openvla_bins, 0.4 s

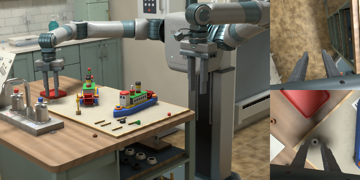R -402 18 2023, 3 96 27, 99 1 -16, 35. L 220 -4 1465, 3 96 27, -65 -19 74, 40. Base. Camera 611, -3 -96 -27

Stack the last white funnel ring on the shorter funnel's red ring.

128 129 127 128 128 128 71 128 128 128 128 128 128 79 128 128 128
